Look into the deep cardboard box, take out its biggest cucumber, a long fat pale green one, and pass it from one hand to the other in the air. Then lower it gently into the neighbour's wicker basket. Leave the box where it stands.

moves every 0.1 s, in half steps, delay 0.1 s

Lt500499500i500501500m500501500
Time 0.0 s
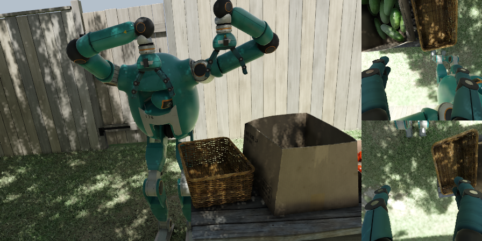C517 R470541483500600500599500485126t500425646i512574647m488574647e400497506 L542531503499600499401499514126t500575645i512426647m488426647e597508540

L504506496500496500500t500491500i500509500m500509500
L512516486500490497500t500488500i500512500m500512500
L520528475500482497500t500489500i500511500m500511500
L526538466499474496500t500492500i500511500m500511500
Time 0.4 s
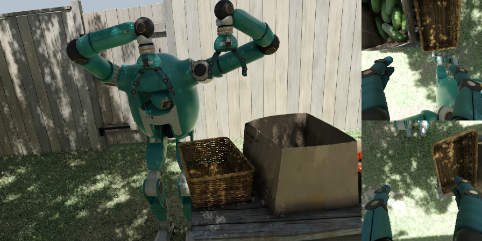C517 R470541483500600500599500485126t500425646i512574647m488574647e400497506 L544534500501600499400501506109t500564646i512437647m488437647e597511539

L533546459500468494500t500493500i500511500m500511500
L537550455500464494500t500494500i500510500m500510500e504516501
L540550455499464493500t500494500i500504500m500504500e506508509
L546546458499464493500t500494500i500503500m500503500e504508507
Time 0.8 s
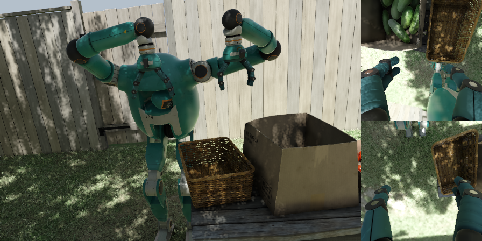C517 R470541483500600500599500485126t500425646i512574647m488574647e400497506 L552545491505600500402505480091t500556646i512448647m488448647e598516539

L551544461499464493500t500500501i500503500m500503500e506514506
L557542464499464493500t500489501i500513500m500513500e506516506
L561538468499464493500t500497500i500501500m500501500e506512509
L568536473499462493500t500491499i500506500m500506500e505510511
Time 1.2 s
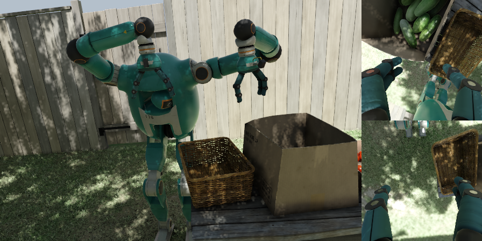C517 R470541483500600500599500485126t500425646i512574647m488574647e400497506 L565554483509600502412509454076t500549647i512455647m488455647e600518540

L572534474499464493500t500502499i500495500m500495500e506512509
L575534477499464493500e505508511
L575542480499464496500e507512513
L574554484499464496500
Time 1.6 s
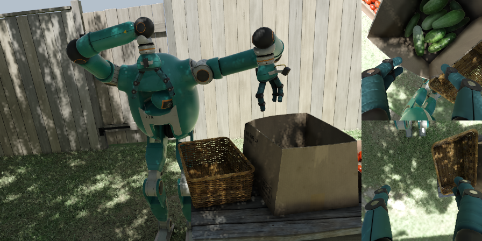C517 R470541483500600500599500485126t500425646i512574647m488574647e400497506 L582563477512599505429512431081t500550646i512451647m488451647e601521543

L564572488497466497500
L551588492496468501500
L538596496493472504500
L527602502494476506500
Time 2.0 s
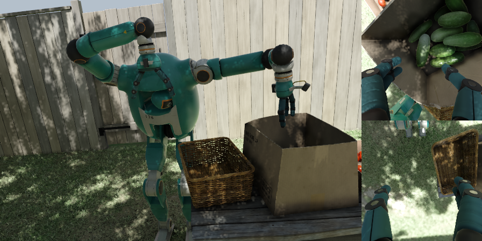C517 R470541483500600500599500485126t500425646i512574647m488574647e400497506 L594581475509599505448509415082t500550646i512451647m488451647e603529546

L520598503494480506500
L516588502494482506500
L511568503496486504500
L507548502497490503500
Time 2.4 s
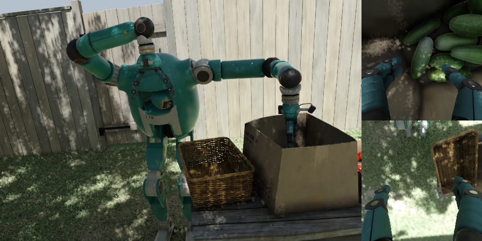C517 R470541483500600500599500485126t500425646i512574647m488574647e400497506 L597600476504600503460504409082t500550646i512451647m488451647e604538549

L504528501497494503500
hold
L500502500
hold
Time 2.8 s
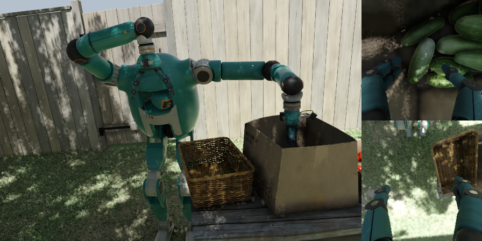C517 R470541483500600500599500485126t500425646i512574647m488574647e400497506 L598604476503600502462503407082t500550646i512451647m488451647e604540549

Rt500501500i500499500m500499500 Lt500498500
R500500500500502500500t500509500i500491500m500491500 L501510501497498500500t500495500i500502500m500502500
R500500500500504500500t500512500i500488500m500488500 L504530501493496501500t500484499i500510500m500510500
R500500500500508500500t500511500i500489500m500489500 L504548501491496503500t500496500i500503500m500503500
R500500500500514500500t500508499i500490499m500490499 L504558501493496501500t500485498i500512499m500512499
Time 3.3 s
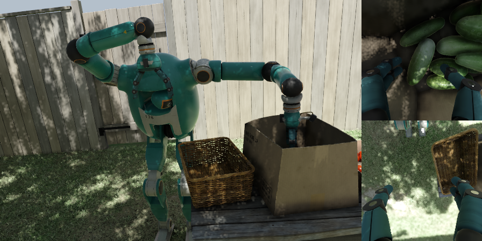C517 R470541483500600500598500482109t500436646i512562647m488562647e400497506 L598610476502600497464498407067t500540646i512456647m488456647e604544552

R500500500500520500500t500507500i500489500m500489500 L503558500494498500500t500507500i500498500m500498500
R500500500500524500500t500506500i500496500m500496500 L501554499496498501500t500502500i500501500m500501500
R500500500500526500500t500506500i500495500m500495500 L501546499t500495500i500506500m500506500
R500500500500528500500t500500501 L501538499t500488500i500512500m500512500e494528497
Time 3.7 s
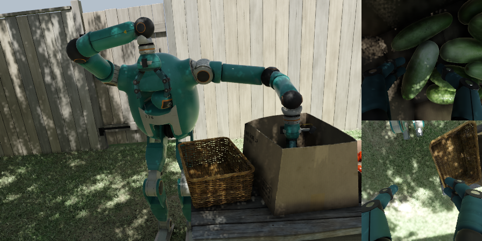C517 R470541483500600500595500468094t500443646i512554647m488554647e400496506 L598621476501600495466495406067t500542646i512458647m488458647e604550552

R500500500500528500500t500509501i500487500m500487500 L500526500t500492500i500512500m500507500
R500500500500526500500t500502500i500499500m500499500 Lt500502500i500512500m500501500
R501502499500526500500t500503499i500501500m500501500 L500518506t500499500i500501500m500501500
R503502497500528500500 L503516506t500485497i500508498m500511499
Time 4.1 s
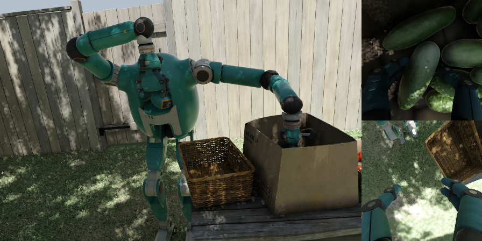C517 R469541483500600500586500448082t500448646i512548647m488548647e400495506 L599623475501600494466495406059t500539645i512469647m488458647e603552552

R501500499500528500500e500488506 Lt500470492i500515496m500520497
R500498500500526500500 L501510507t500462488i500523493m500526495
R500498500500526500500
R501500499500528500500 Li500523493m500525495
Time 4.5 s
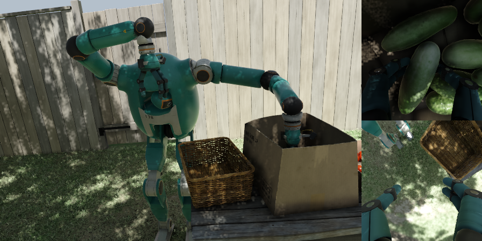C517 R469541483500600500573500432086t500448646i512551647m488551647e400493507 L599624475501600493466494406054t500536645i512470646m488461646e603552553

R501500499500528500500 L501498507
R500500500500526500500 L503484509
R500500500500526500500 L501460504
R500500500500526500500 L499434499
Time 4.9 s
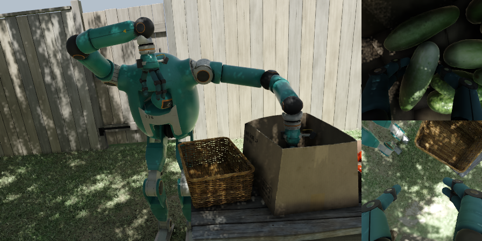C517 R470541483500600500557500418086t500448646i512551647m488551647e400492508 L599622477501600494466495406053t500535645i512470646m488461647e604550553

R499500501500524500500 L494426497
R500500503500520500500 L490430496
R501500501500516500500 L490444493
R500500500500510500500 L492458491
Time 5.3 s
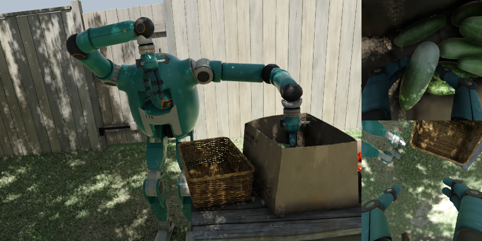C517 R470541483500600500542500409086t500448646i512551647m488551647e400492508 L598607476502600494466495406053t500535645i512470646m488460647e605542553

L493476496
hold
hold
R500500500500502500500 L500496500
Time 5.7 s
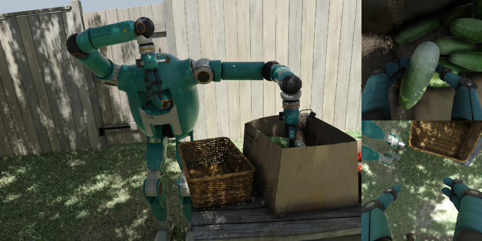C517 R470541483500600500540500408086t500448646i512551647m488551647e400491508 L597603475502600494466495406053t500535645i512470646m488460647e605541552

R506502500499506499500e501492504 L499480493496500501500
R511502500497512497500 L497458486491502503500
R518502502496520496500 L495436480486502505500e501502507
R524504502493524493500 L490418473482500507500
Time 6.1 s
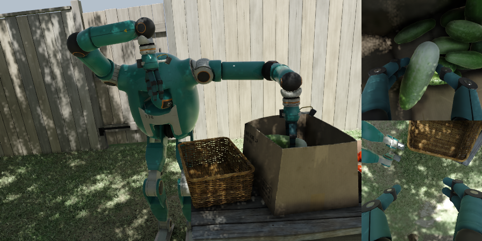C517 R471541483501600499533498406086t500448646i512551647m488551647e401490509 L597597473501599489465490407053t500535645i512470646m488460647e605541553

R527504502492528491500 L491406467479500507500
R530504502492532491500 L489400466476502507500
R531506500494534491500 L479400467476504507500
R533506502496532490500 L468404470477504508500
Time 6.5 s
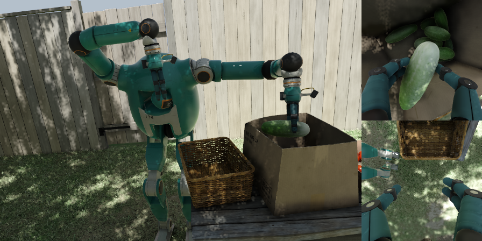C517 R478542483506599492510491401086t500448646i512551647m488551647e404489509 L594577465496596472465472410053t500535645i512470646m488460647e605539553

R534508503496532490500 L445418475480504508500
R535508502496534490500e520490506 L422434483484504510500
R537510503497534489500e521492505 L407458496491506508500
R537512503500532486500e518498502 L397476503496506507500
